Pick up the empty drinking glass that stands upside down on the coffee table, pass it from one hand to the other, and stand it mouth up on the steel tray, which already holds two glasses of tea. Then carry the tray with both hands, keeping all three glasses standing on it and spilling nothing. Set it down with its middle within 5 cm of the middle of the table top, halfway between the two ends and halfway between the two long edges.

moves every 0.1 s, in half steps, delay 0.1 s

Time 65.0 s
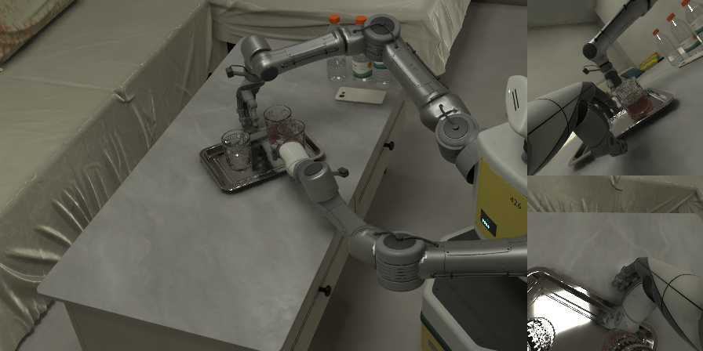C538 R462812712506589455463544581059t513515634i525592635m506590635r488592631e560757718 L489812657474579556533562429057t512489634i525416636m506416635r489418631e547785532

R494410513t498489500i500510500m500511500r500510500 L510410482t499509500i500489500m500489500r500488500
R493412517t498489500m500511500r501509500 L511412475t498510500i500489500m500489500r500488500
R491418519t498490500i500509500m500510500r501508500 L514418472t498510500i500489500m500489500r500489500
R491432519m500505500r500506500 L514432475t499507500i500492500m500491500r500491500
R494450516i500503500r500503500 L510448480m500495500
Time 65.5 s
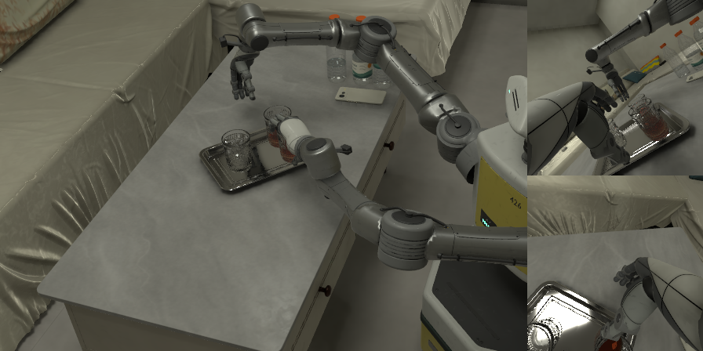C538 R460790716506589455462544581093t510498634i525608636m506608635r489609631e554756715 L492790652473579556533562429090t510503634i525397636m506398635r489397632e549764526

R496470510i500498500m500498500r500499500 L508468485t500499500
R499486504i500498500
Ri500498500r500497500
hold
Ri500499500
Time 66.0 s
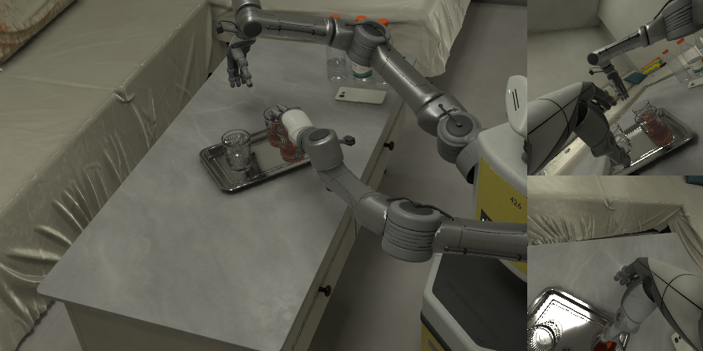C538 R459783719506589455462544581097t510495634i525608636m506608635r489609631e550757713 L493783649474579556533562428096t510505634i525393636m506393635r489392632e551757523

Rr500499500
hold
hold
hold
R500496500
hold
R501498498
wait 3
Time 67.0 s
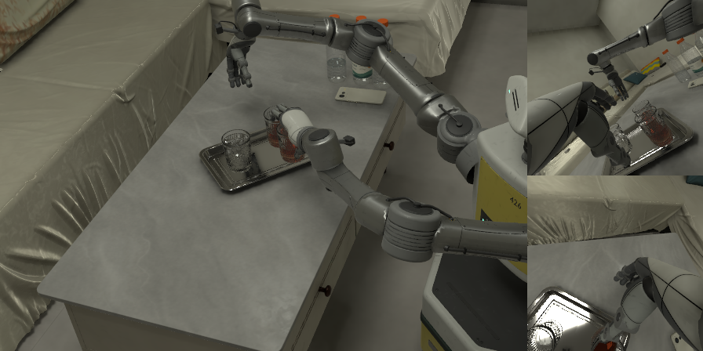C538 R459784719506589455462544582096t510495634i525607636m506608635r489608631e550757713 L493783649474579556533562428096t510505634i525393636m506393635r489392632e551757523

hold
hold
hold
hold
hold
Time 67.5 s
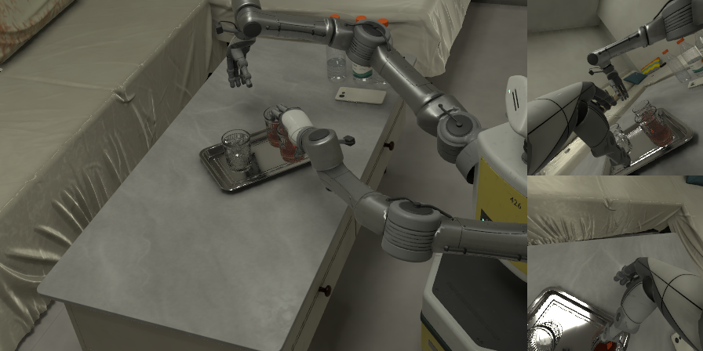C538 R459784719506589455462544582096t510495634i525607636m506608635r489608631e550757713 L493783649474579556533562428096t510505634i525393636m506393635r489392632e551757523

done
